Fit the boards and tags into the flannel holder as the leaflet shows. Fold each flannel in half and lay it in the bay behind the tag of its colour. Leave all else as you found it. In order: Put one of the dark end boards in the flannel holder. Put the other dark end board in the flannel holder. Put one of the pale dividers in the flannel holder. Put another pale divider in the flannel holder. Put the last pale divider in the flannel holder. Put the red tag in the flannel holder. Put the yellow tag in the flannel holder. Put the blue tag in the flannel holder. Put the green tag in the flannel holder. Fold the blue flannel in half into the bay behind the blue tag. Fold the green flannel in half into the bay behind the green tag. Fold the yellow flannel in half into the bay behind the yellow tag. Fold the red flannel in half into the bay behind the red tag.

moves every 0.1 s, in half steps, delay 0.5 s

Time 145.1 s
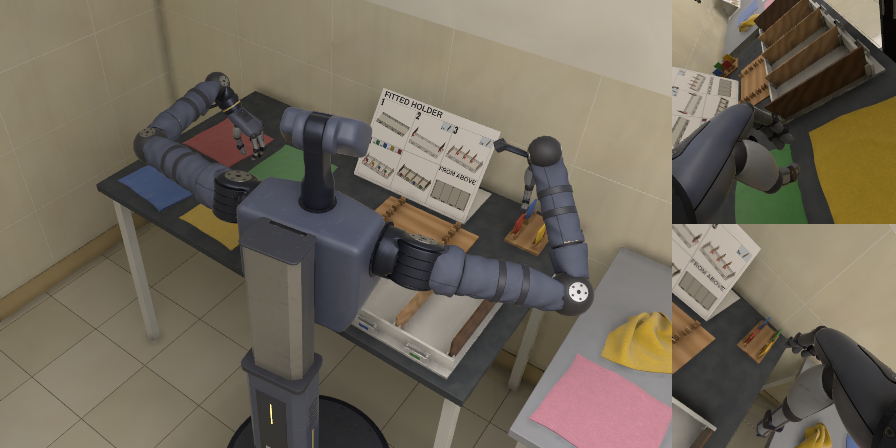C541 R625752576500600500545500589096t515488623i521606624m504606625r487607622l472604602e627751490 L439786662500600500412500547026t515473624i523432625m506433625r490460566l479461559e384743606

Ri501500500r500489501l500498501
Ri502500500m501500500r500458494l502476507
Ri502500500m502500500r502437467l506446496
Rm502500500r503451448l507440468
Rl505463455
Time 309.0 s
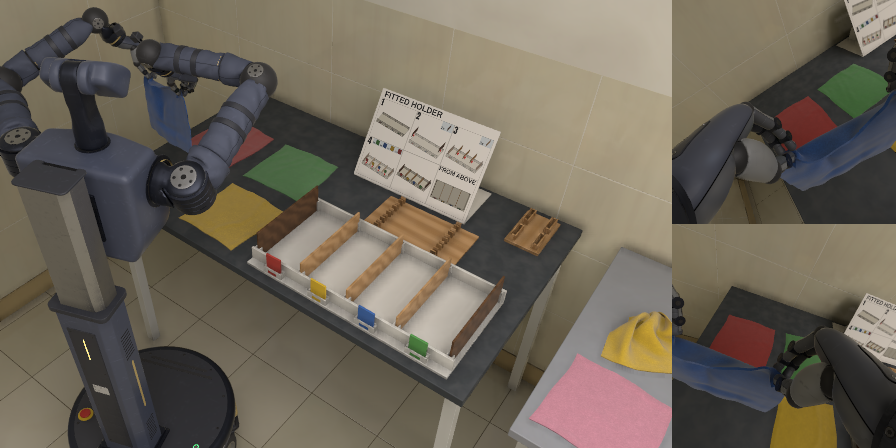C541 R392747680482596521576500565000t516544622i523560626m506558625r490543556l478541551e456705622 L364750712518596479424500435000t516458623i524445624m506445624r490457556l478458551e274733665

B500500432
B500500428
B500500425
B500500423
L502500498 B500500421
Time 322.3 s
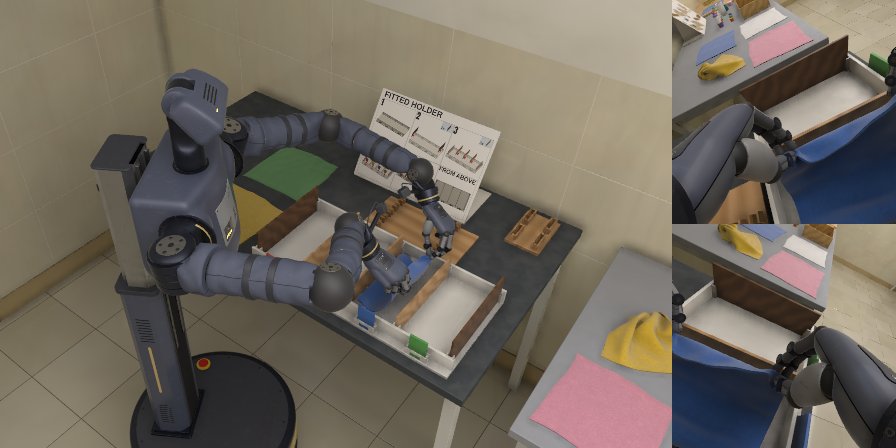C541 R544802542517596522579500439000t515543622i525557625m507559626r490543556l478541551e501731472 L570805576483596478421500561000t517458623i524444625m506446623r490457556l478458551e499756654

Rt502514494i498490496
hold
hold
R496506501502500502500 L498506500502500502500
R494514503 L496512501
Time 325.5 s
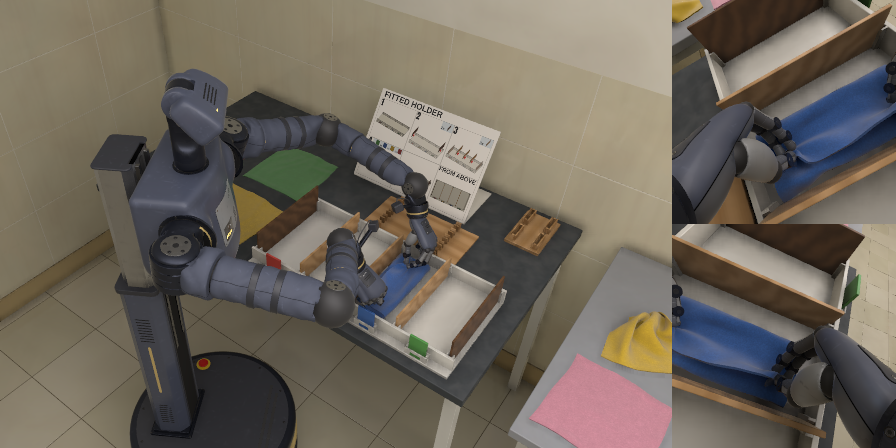C541 R529823554499593537574526438000t515544622i524556625m506551622r490543556l478541551e502747477 L557823587463593495427474563000t517458623i524445624m506446623r490457556l478458551e497759655

Rt501484502i500509500m500512502r500499504 Lt498514502i500491501m500490501r500501503
R500500498t500492501i500505500m500505501r500500502l500500504 Lt499507501i500496500m500496500r500500502l500500502
Ri500501500r500500502
R500500500t500501500r500500502l500500501 Lr500500502
Rt500501500r500500502 Lr500500502l500500502
R502500500 L502500498r500501501
R502500498r500499501 Lr500501501l501500501
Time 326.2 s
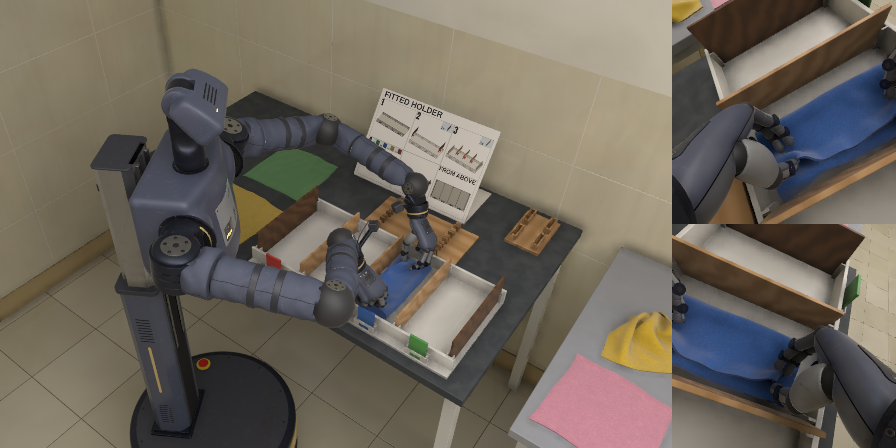C541 R529823554499593537574526438023t515528624i524566625m506566625r490541563l479539558e502747476 L557823587463593495427474563022t515471625i523435625m506434625r490459563l478461556e497759655

R502500498r500499501 L502500498
R502500498 L502500498
hold
R500500498
L500500498
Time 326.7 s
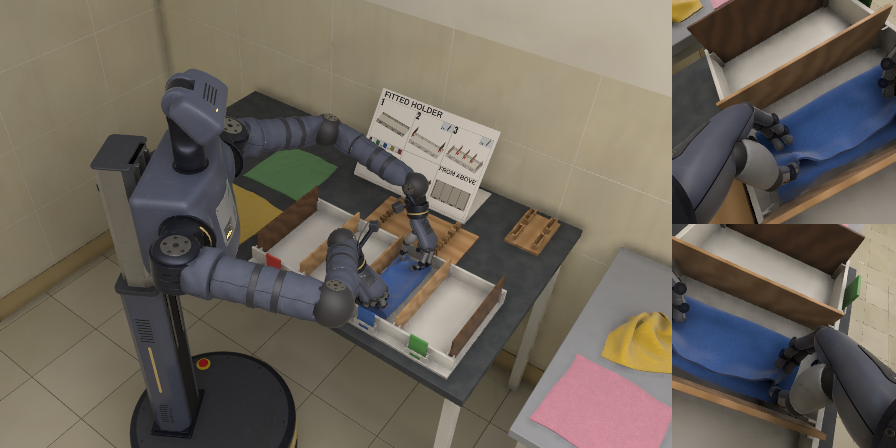C541 R530823554499593537574526438024t515528624i524566625m506566625r490541565l478539559e502747476 L557823586463593495427474563023t515473625i524434625m506434625r490460566l478461560e497759654

R500498498
hold
hold
R500500500
hold
R500502500
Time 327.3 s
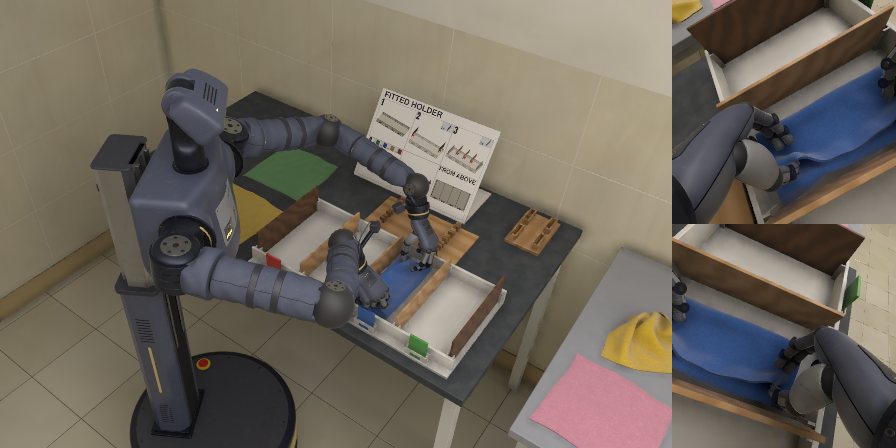C541 R530823553499593537574526438024t515528624i524566625m506566625r490540566l478539559e502747476 L558823586463593495427474563023t515473625i524434625m506434625r490460566l479461560e497760654

R500502500497500496500 L500502500499498496500
R498502500495500493500t500504500i500496500m500496500 L498504502495498493500t500497499
R498502502495500493500 L498504502495500493500t501490498i500504499m500504499r500500499l500500499
R498504502495500493500i500499500m500498499 L498502500495500493500t502482495i499508498m500507497r500500497l500500497
R498504500495500495500t501511497i499496499m500494498r500500498l501500498 L498502500495500493500t502480493i499510497m500509496
R498504500495500495500t500503500i500496500m500495500r500500501l501500500 L498504502495500495500m500507498r500500497l501500497
R500502500495500493500t500502501r500500501l500500501 L498504500495500495500i499505499m500505499r500500497
R498502500i501497501m500497501 L498504500497500496500r500500497l500500498
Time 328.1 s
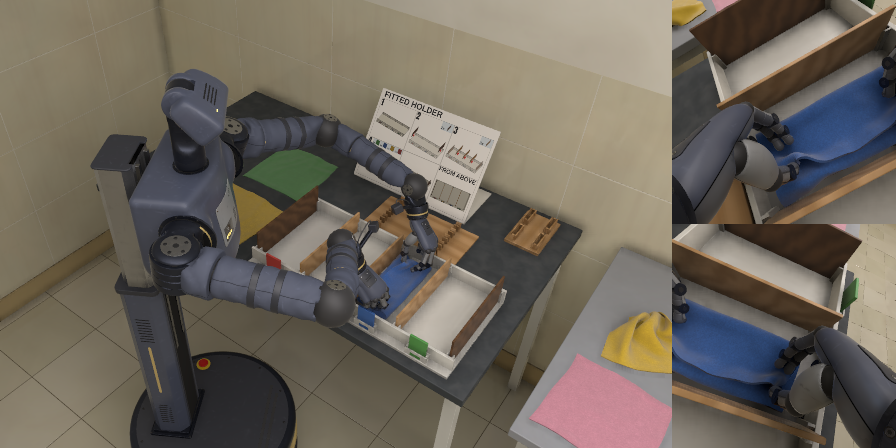C541 R530824553501594535574523437022t515529624i524565625m506565626r490540566l478539559e502747477 L558824586466594493425477563023t515472624i524434625m506434625r490460566l479461560e496760655

R498502500498500498500t500502500i500496500m500495500 Lt501491497i499506499m500504499r500500497l500500498
Rt500505500i500495500m500495500 Lt501490497i499507498m500505499r500500497l500500498
R500500500i500495500m500495500 Lt501489496l500499498
Rt500504500i500495500m500495500 Lt501488496i499508498m500506498r499499498l500499498
Rt500506500i500494500m500494500
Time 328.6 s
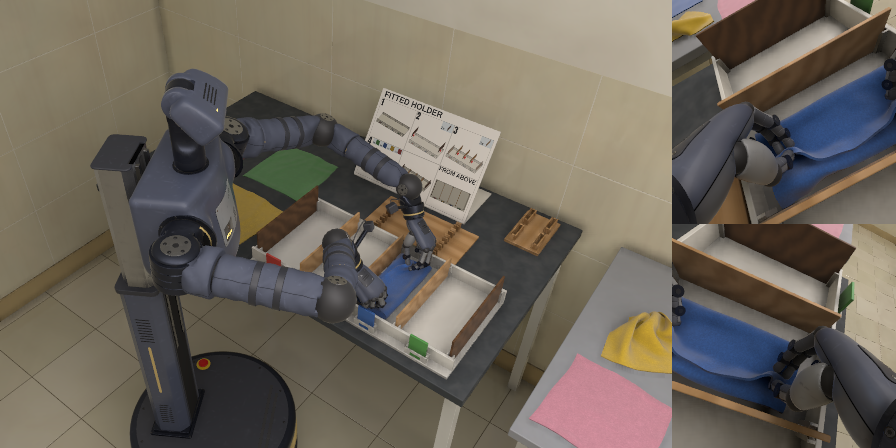C541 R530825553506595530576515436008t515535624i523559625m506558625r490540566l479539559e503747480 L557825586471595488424485564000t517457620i523441624m506442623r490460562l479460556e494761658

Rt500507500i500493499 Li499509497m499507497r500499499l500499499
Rt500507499i499495499m500498499 Lt500487495i499510497r500499499l500499499
Rt501514495i497492497m499494497r500500498l500500499 Lm500507497
Rt502523492i496489496m499490495r500500497l501500497 Lm500507497r500499499
Rt503528488i496486494m499488493r500500497 Lt500486494m500507497r500498499
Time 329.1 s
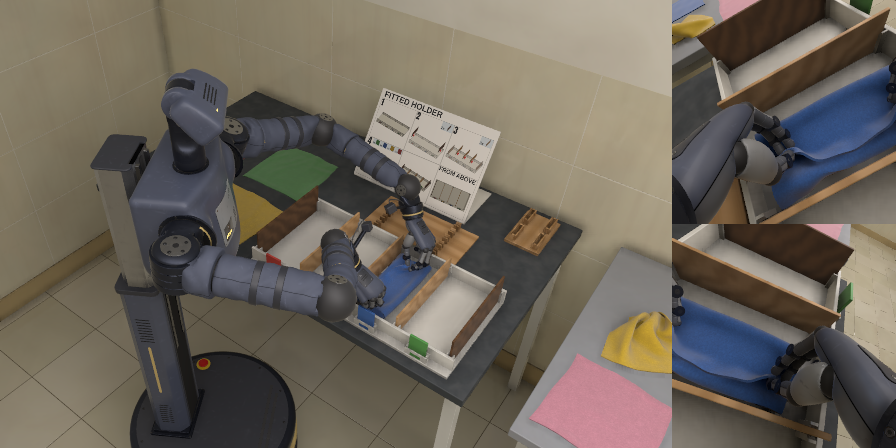C541 R530825553507595529576514436000t515538625i524554626m506551626r490540566l478539560e503747481 L557825586472595488424486564000t517457622i523441625m506443624r490460558l479459552e493762658

Rr500500497l501501497 Li498510496
Rr500500497
Rt504522491i495490496r500500497l500500498
Rm501493496r500500497l500500498
Rl500500498
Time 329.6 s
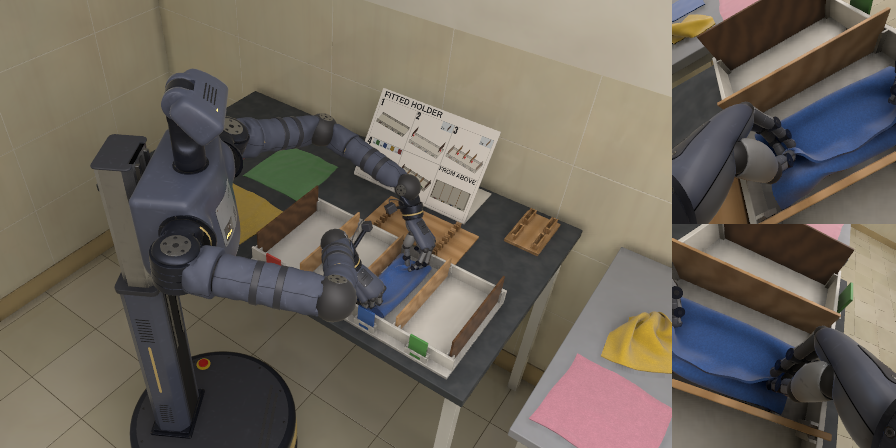C541 R530825553507595529576514436000t515538626i524552626m507548626r490540565l479539559e503747481 L557825586472595488424486564000t517457622i524442625m506444624r490459556l478458551e493762658

Rr500501497l500501498
Rm498491495l500501498
R500498500l500501498 L500498500
R500492500502500500500i493488495r499501499 L500492500e502488502
R500486500502500502500l500501499 L500486502502500502500
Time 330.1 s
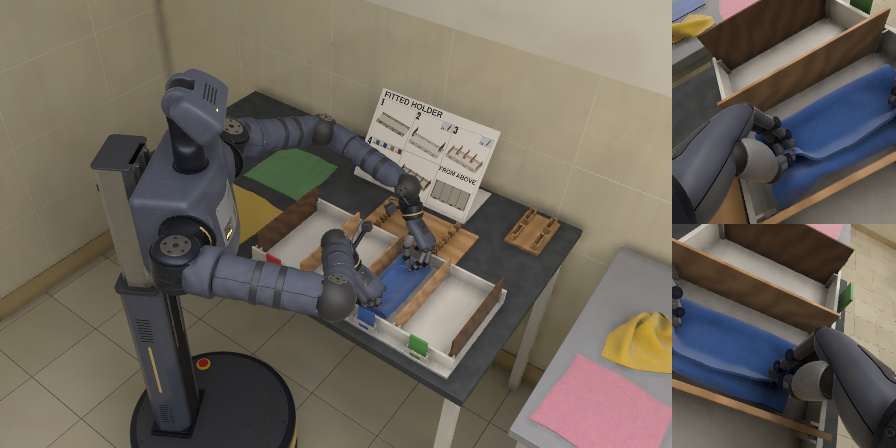C541 R530825553507595529576514436000t516547624i527550626m506545624r490540560l479540554e503747481 L557825586472595488424486564000t517457622i524442625m506444624r490457556l478458551e493762658

R498484500502500502500i494487495r500501499 L498482500
R498484502502500502500r500501499 L498484500502500502500
R498484502502500502500i496485494r500502499 L500482502502500502500
R498484502502500502500 L498482502
R496482501 L496484501
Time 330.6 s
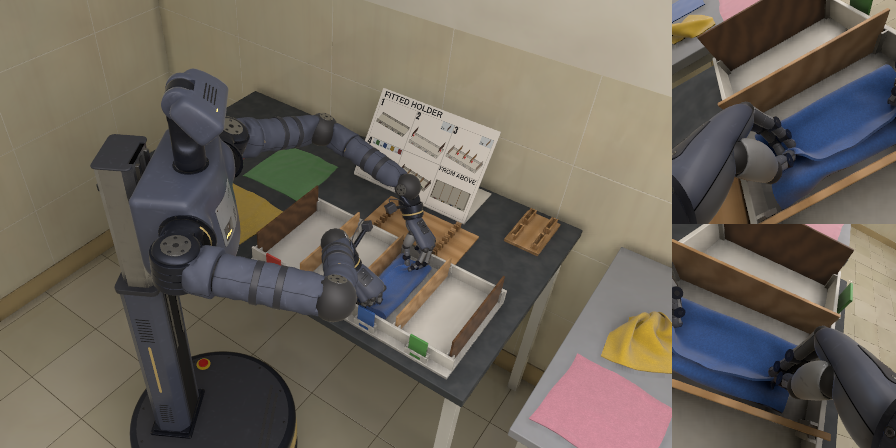C541 R530824553507595530576515436000t517547624i525552626m507545624r490541557l478541551e503746480 L557824586472595488424485564000t517457622i524442625m506444624r490457556l478458551e494760658

R494482503 L496482503
R494482503500498500500 L493480505
R493482505 L493480505
R495482505 L493482505500498502500
R496484503 L495484505
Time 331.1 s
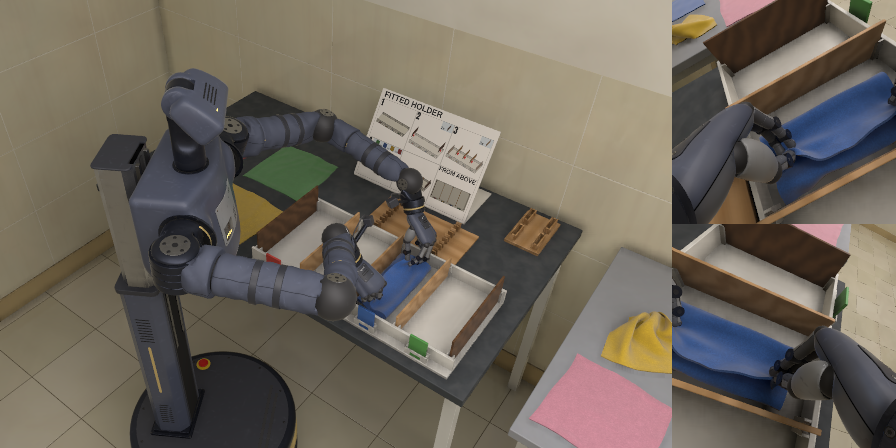C541 R529819554505595532575517436000t517547624i526551626m507545624r490543556l478542551e503744479 L557819587470595489425483563000t517457622i524442625m506444624r490457556l478458551e494758659

R496486503 L495486505
R496490501 L496488503
R498494502
hold
R500500500
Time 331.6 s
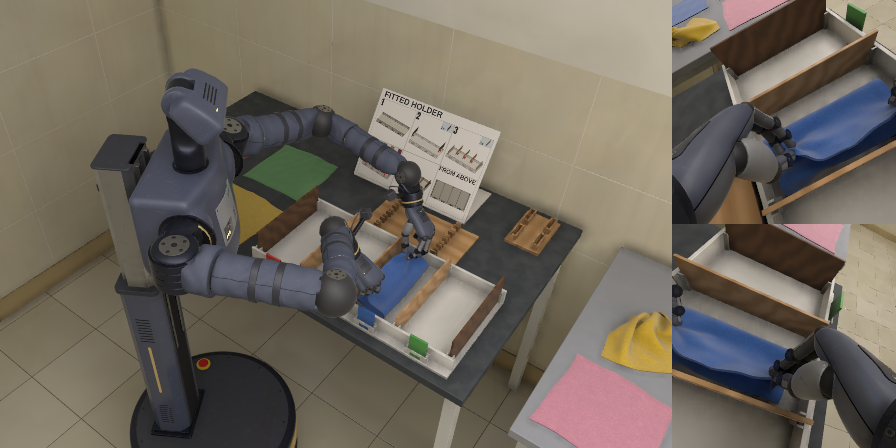C541 R528814555505595532576517437000t517547624i526551626m507545624r490543556l478542551e503741479 L555814588469595489424483563000t517457622i524442625m506444624r490457556l478458551e492756661

hold
Rt500518492i494488495m498493496 Lt500487494
Rt499506497i497496498m500502499r500498502l500499501 Lt499496498i499503498m500501499r500501502l500501501
R500498500t498488500i499509500m500516501r500498504l501498505 L502498500t498511501i499494500m500491501r500501503l501502505
R500498498t498480501i499514500m501523502r500498509 L502498498t498519502i500489500m500487501r500501506l500502504
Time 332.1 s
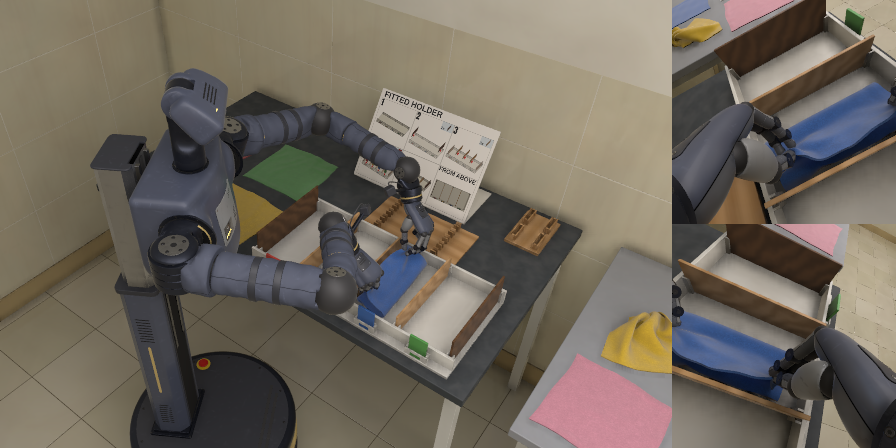C541 R527812555505595532576517437000t517547624i526551626m507545624r490543556l478542551e503740479 L555813589469594489424483563000t517457622i524442625m506444624r490457556l478458551e492755662

R502496498t498474501i497515498m501518502l500499503 L502496498t498520503i500488501m500487502r500501505l500501506
Ri498511499m499512501l500500502 Lt499511502i500493501m500494501
R502496498t499493500i499505499r500500502 L500496498t500503500i500498500r500500502l501500503
Rt500499500i500501500l500500502 L500496498r500500502
Rt500501500
R500498498l500500502 L502498498r500500502
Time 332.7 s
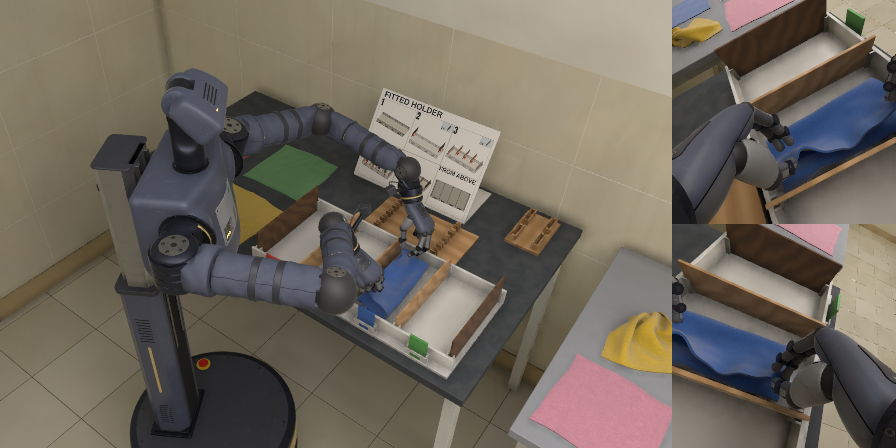C541 R527812555505595532576517437020t516530624i524565626m508565625r490540564l478540556e503740479 L555812588469594489424483563026t515473624i524432625m506432625r490459562l478461556e492755662

R500496498
L500498498r500501501
R500498500l501499501
L500498500
hold
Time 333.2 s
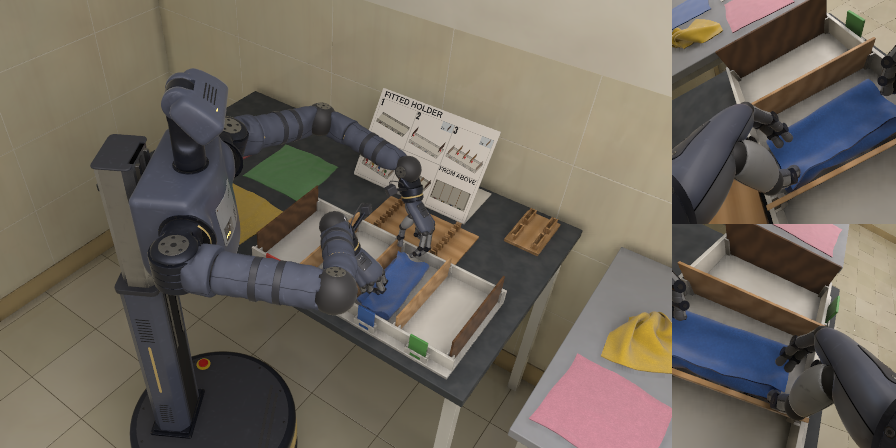C541 R528811555505595532576517437032t515523624i523570625m506570626r490540566l478540558e503739479 L555811588469594489424483563031t515476624i524430625m506430626r490459565l479461559e492755661

hold
R500486500 L500490500
R500472500 L500480500
R500464500 L498474500
R500460500 L498472500
R500458498500498500500 L500468500
R501462494498496500500t500496500i500504500m500505499 L500466500t500505500i500495500m500495499
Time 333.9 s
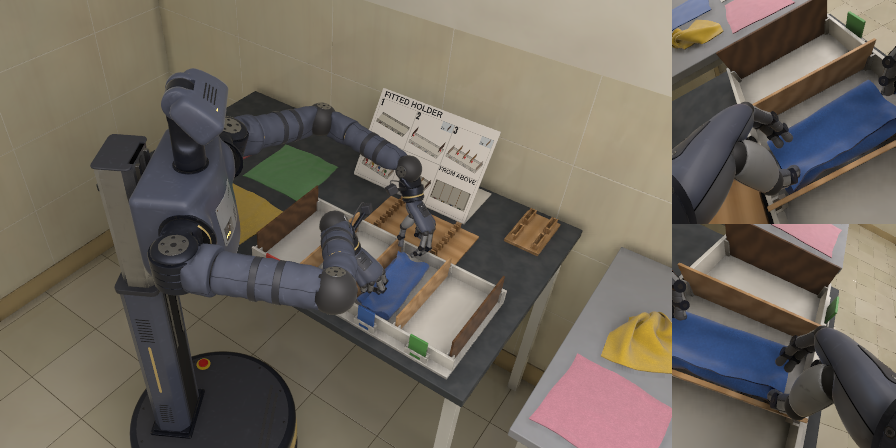C541 R528811555505595532576517437032t515523624i524570625m506570626r490540566l479539560e503739479 L555811588469594489424483563031t515476624i524430625m506430626r490460566l479461559e493755661

R502470482496490500500 L499468496500502498500
R504482468494484497500m500504500 L499470492m500497500
R507490457492478497500 L500478480500506496500e509486493
R508496451490474497500i500501500 L500486466501512494500
R508496451492472497500 L501490458501516490500
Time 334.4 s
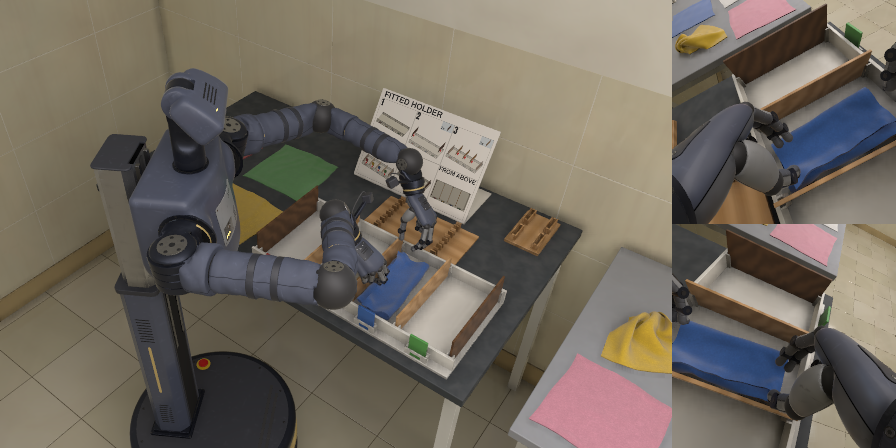C541 R528800554505595531576517438032t515523624i524570625m506570626r490540566l479539560e502732477 L555803588469594489424483563032t515476624i524430625m506430626r490460566l479461559e493752662

R508496453492472497500 L500492452501518488500
R508496453491474495500 L500494450500518488500
R508494451491474495500 L500496448500518488500
R508496451490472497500 L500496448500518488500
R508496451490472497500 L499496447499518490500
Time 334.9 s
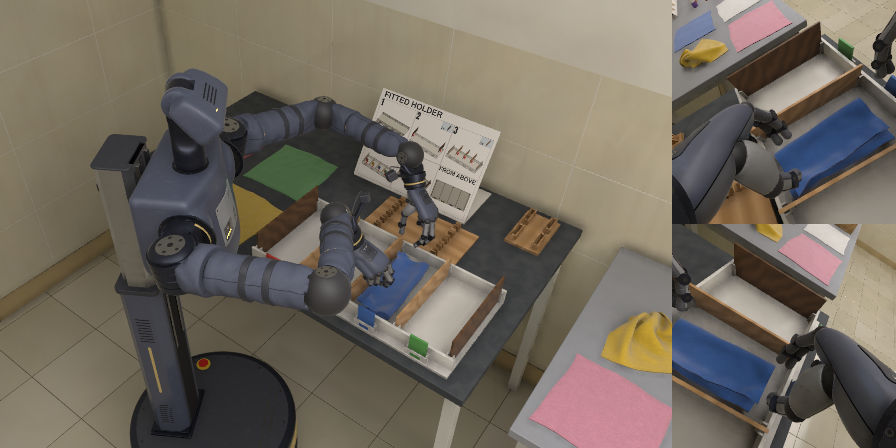C541 R529796544502597525587511453040t515519624i524574625m506575625r490540566l479539560e498728464 L555797583473596491428486568041t515481624i524425625m506426625r490460566l479461559e496749659

R508496451490474497500 L500496450499518490500
R508496453491474495500e465488455 L500496450500518488500e520494468
R506496452491474495500 L499496447500518488500
R506496452490474497500 L499494447500518488500
R508496451490474497500 L500494450500518488500
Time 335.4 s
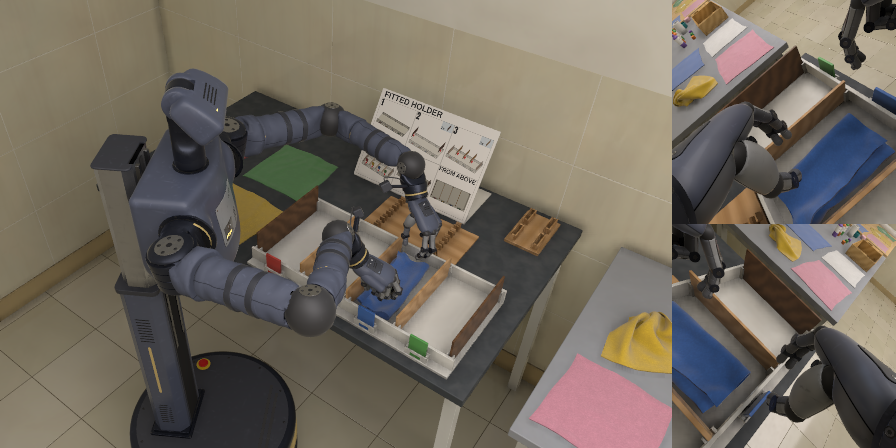C541 R532795530499599517597505477041t515519624i524575625m506575625r490540566l479539560e490726450 L556795569483598495440493580041t515481624i524425625m506426625r490460566l479461559e501750651

R508496453492474497500 L502494454500518488500
R505496456492474497500 L501496460499516490500
R505496460492478497500 L498496466501512492500
R504496470494484497500 L499498476501508494500
R502498482496490498500 L500498484499506496500
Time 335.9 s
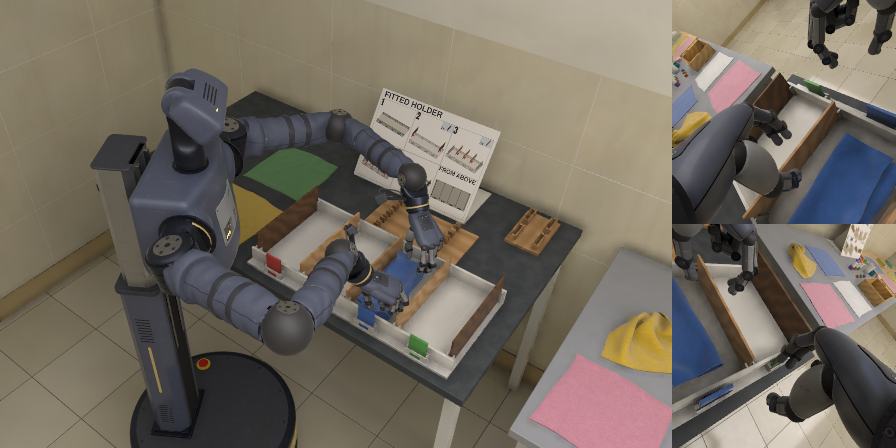C541 R533794518500600508600500500041t515519624i524575625m506575625r490540566l479539560e482724440 L556795556492600497453499588041t515481624i524425625m506426625r490460566l479461559e505750644

R501498492
hold
hold
R500500500
hold
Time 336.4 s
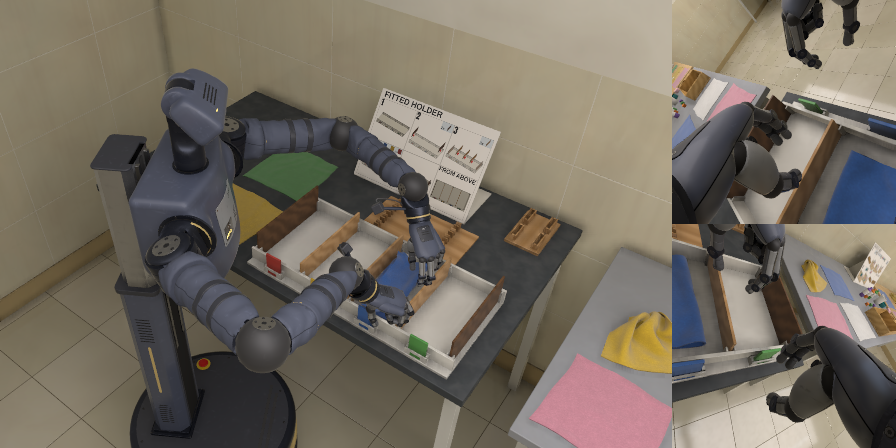C541 R535793506502600501598498521041t515519624i524575625m506575625r490540566l479539560e472724431 L557794545500600498465502594041t515481624i524425625m506426625r490460566l479461559e508750637

R500500500500498500500 B500500504
L500500500 B500500510
R500500502 B500500518
B500500525
L500500504 B500500532
R500500502 B500500539
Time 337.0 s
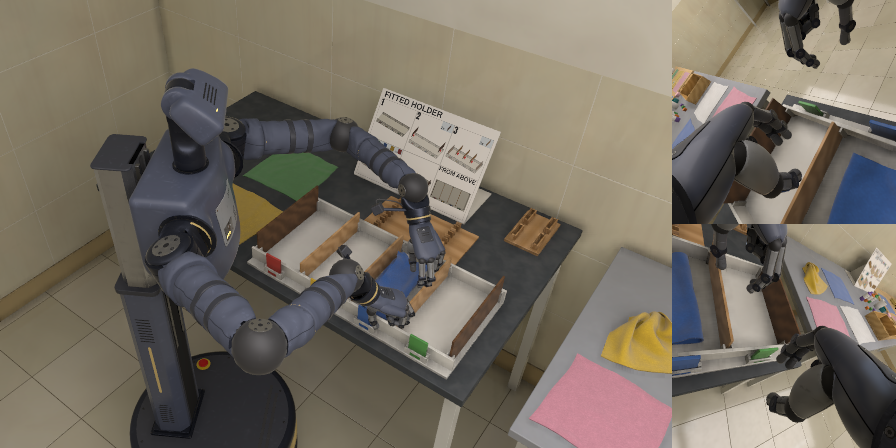C541 R535793505502600501597498523041t515519624i524575625m506575625r490540566l479539560e472724431 L557793544501600497466503594041t515481624i524425625m506426625r490460566l479461559e508751637

R500500502 B500500545
B500500550
R500500502 L500500502 B500500556
B500500561
B500500566
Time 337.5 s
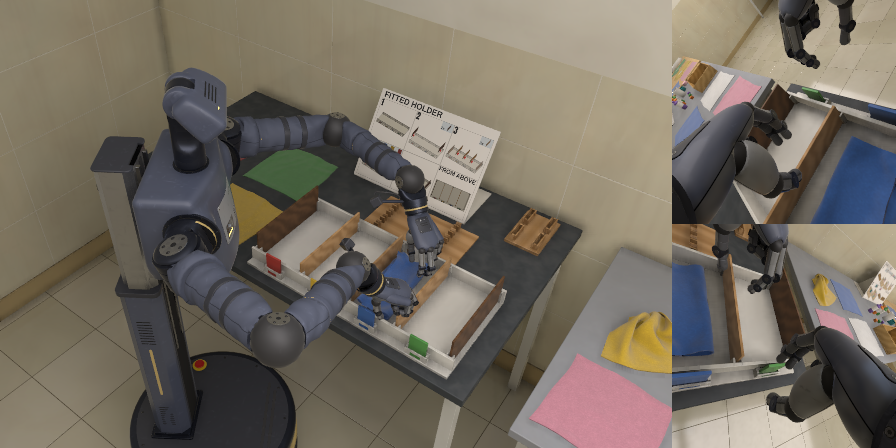C541 R539793516502600501594498533041t515519624i524575625m506575625r490540566l479539560e484724438 L557794558501600497458503591041t515481624i524425625m506426625r490460566l479461559e499751647

R500498502 B500500570
B500500573
B500500576
B500500579
B500500581
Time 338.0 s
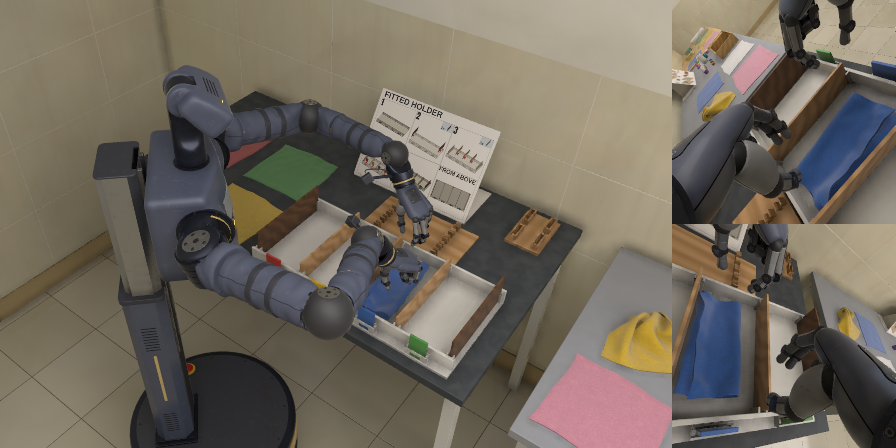C541 R544793542502600501587498550041t515519624i524575625m506575625r490540566l479539560e503724453 L553794585501600498442503581041t515481624i524425625m506426625r490460566l479461559e482751661

L498498502 B500500581
B500500582
R498500500 B500500582
B500500581
B500500580
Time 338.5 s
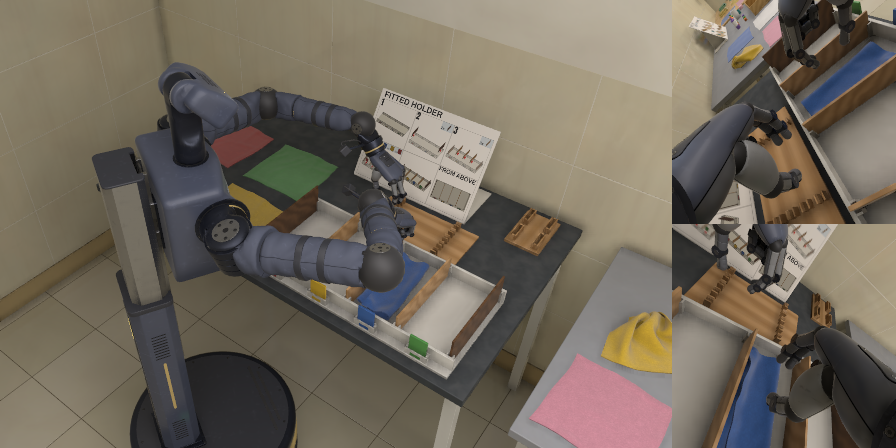C541 R541793585501600502567498575041t515519624i524575625m506575625r490540566l479539560e532724491 L536794629502600498419503559041t515481624i524425625m506426625r490460566l479461559e440751679

B500500578
B500500575
L500500498 B500500571
B500500568
B500500563
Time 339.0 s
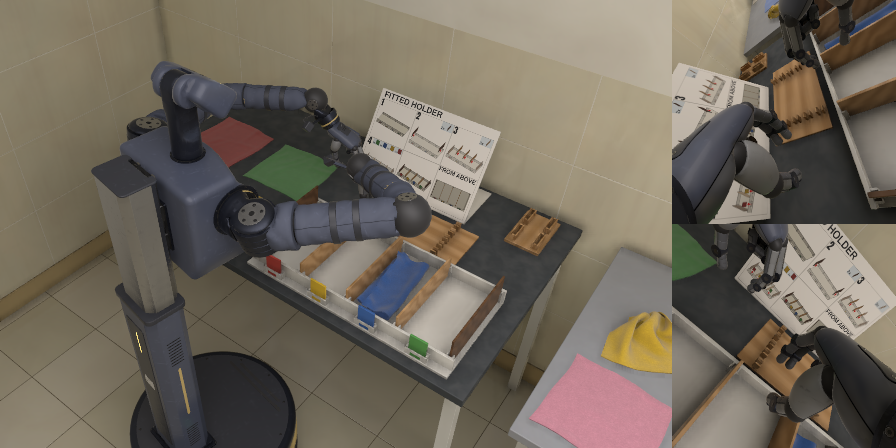C541 R524793624501600502540498592041t515519624i524575625m506575625r490540566l479539560e545724532 L506793665503600499405503530041t515481624i524425625m506426625r490460566l479461559e399751682

B500500558
B500500553
R502500498 B500500547
B500500541
L502500498 B500500534
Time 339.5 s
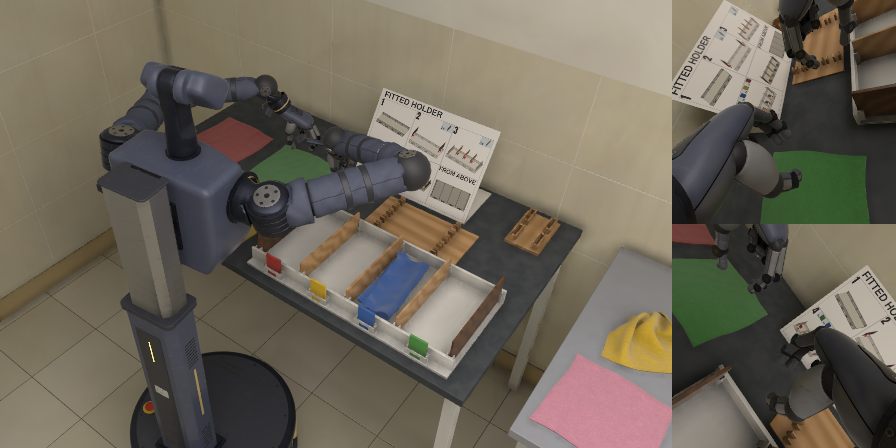C541 R502793650500600502516498599041t515519624i524575625m506575625r490540566l479539560e546724563 L474794685503600500400503505041t515481624i524425625m506426625r490460566l479461559e371751677

B500500528
B500500521
R502498498 L502500500 B500500514
L504498500
R502500498
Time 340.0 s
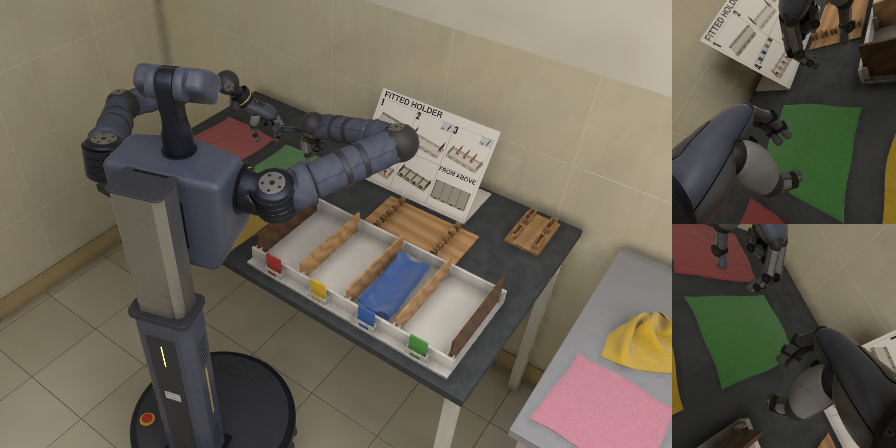C541 R480793668500600502495498600041t515519624i524575625m506575625r490540566l479539560e541724593 L445794696503600500401503484041t515481624i524425625m506426625r490460566l479461559e345751665

hold
hold
L498500500
hold
hold
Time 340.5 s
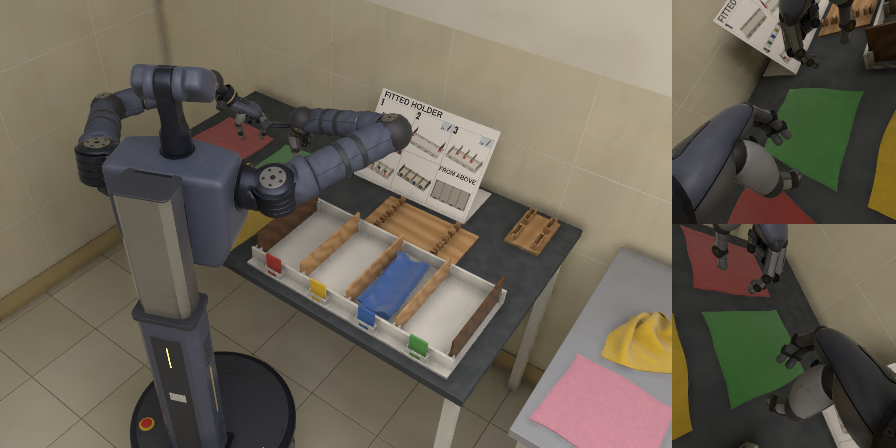C541 R473793671500600502489498599041t515519624i524575625m506575625r490540566l479539560e539724598 L437794698503600500402503479041t515481624i524425625m506426625r490460566l479461559e340751662

hold
R500510500 L500510500
R498524500 L498524500
R498536502 L496538500
R498546502500498500500 L496548500500498500500
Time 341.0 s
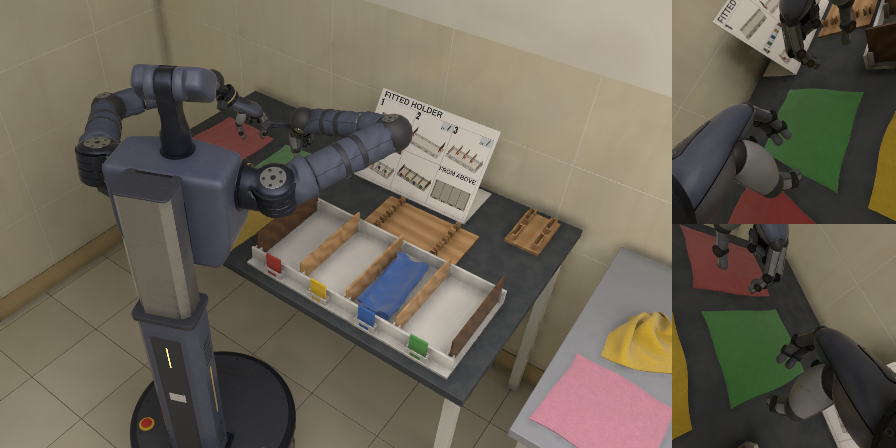C541 R474793671500600502489498599041t515519624i524575625m506575625r490540566l479539560e539724598 L438793698503600500402503479041t515481624i524425625m506426625r490460566l479461559e340751662

R498560502 L496558500
R496568500 L494566499
R496566500 L494566499
R496560501 L496560500500498500500e501522494
R498550502502498500500 L496550498
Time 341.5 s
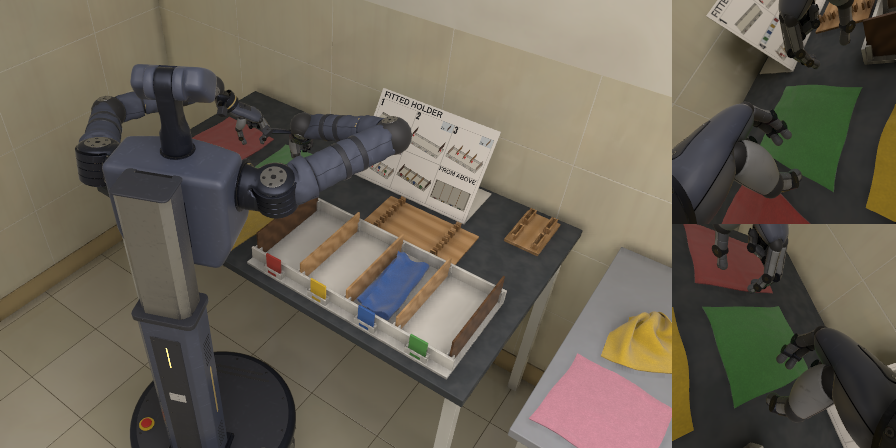C541 R474799671500600502489498599041t515519624i524575625m506575625r490540566l479539560e539726599 L437800698503600500402503479041t515481624i524425625m506426625r490460566l479461559e340753662

R500540500 L498540498
R500534500 L498534500
R498532500500500500500 L500532500
R500528500e495508507 L500528500
R500524498e495510505 L498524500
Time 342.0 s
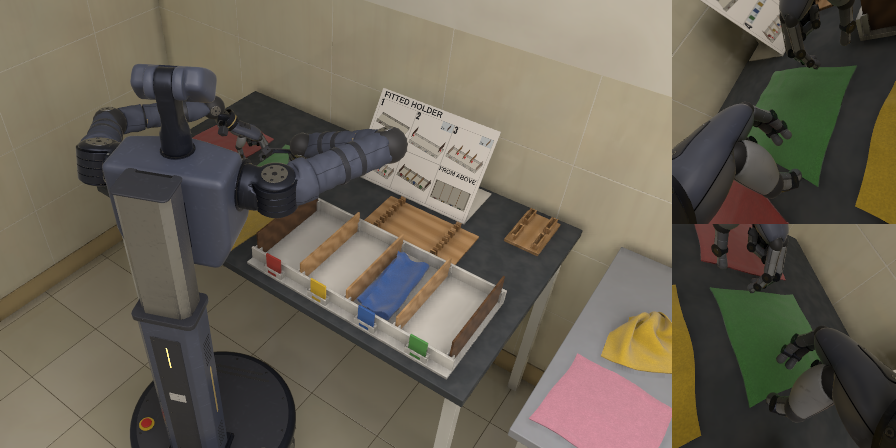C541 R473818672500600502488498599041t515519624i524575625m506575625r490540566l479539560e537738604 L436818697503600500403503477041t515481624i524425625m506426625r490460566l479461559e340762659

R500516500 L498518500
R500514500 L500514500
R500512500 L502512500
R500514500 L500512500
R500512500 L500512500
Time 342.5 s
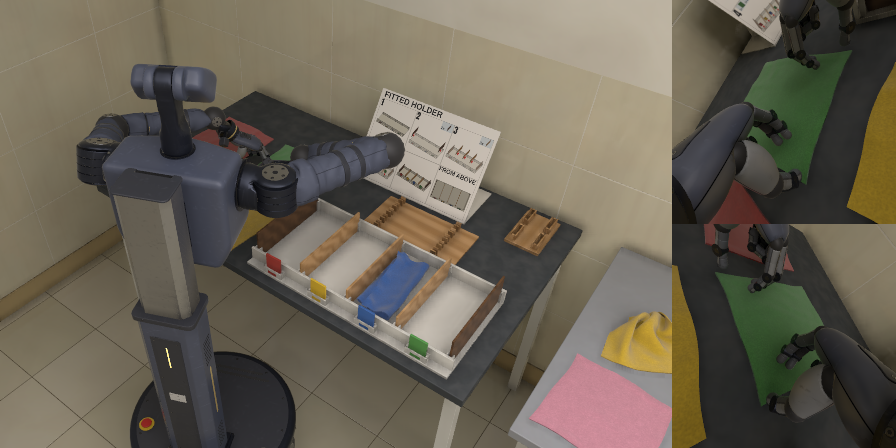C541 R473826672500600503487497599041t515519624i524575625m506575625r490540566l479539560e536742605 L436826697503600500403503477041t515481624i524425625m506426625r490460566l479461559e341766658

R500510500 L500512500
R500508498 L500510498m500499500
R500508500t500500501
hold
hold
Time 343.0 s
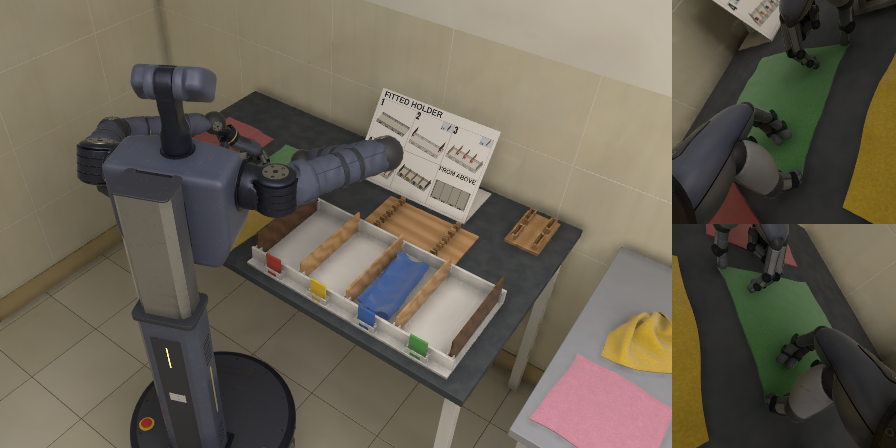C541 R473830672500600503487497599041t515519624i524575625m506575625r490540566l479539560e535745606 L436830697503600500403503477041t515481624i524425625m506426625r490460566l479461559e341768658

Rt501502500i500498500m500498500 L502510500500500500500t500498500i500502500m500501500
R500508502t501508499i500497500m500496499r500500499l500500499 Lt501493500i500503500m500503500
R501508504t502516497i500493499m500492498r500500497l500500497 L504508500t501484497i499507499m500507498r500500497l500500498
R501508506t503523494i499490498m500490497 L506508501t502477495i499510498m500510497
R501508508502500500500t503523494i499491498m500492498r500500497l501500497 L506508503t502478495i499509498m500509497r500500497l501500497
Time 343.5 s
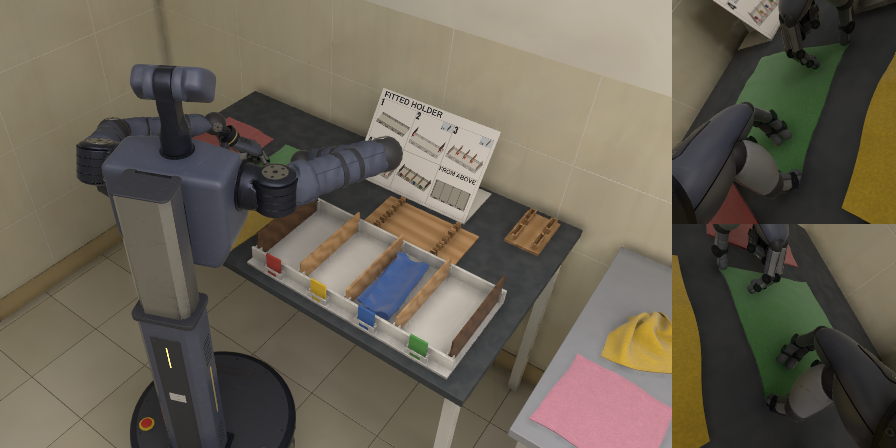C541 R472830672500600503487497599041t514519625i523575625m506575625r490540566l479539560e535745606 L436830697503600501403503477041t515481624i524425625m506426625r490460566l479461559e342768658

R501506508t502516496i499492499m500494499r500500497 L504506502t502486497i500508499m500507499r500500497
R501504504i499493499m500495499l501501498 L502504502500500498500i499507499m500505500l501499498
R502502502t500504499m500496499r500500497l500501498 L502504502t500495499i499507499m500505500r500500497l500500498
R502502502t500505499i500493499m500495499l500500498 L502504502t500495499i499508499m500505500l500500498
R503502504502502500500r500501497l500500498 L502502502t500495499i500508499m500505499r499500497l500500498
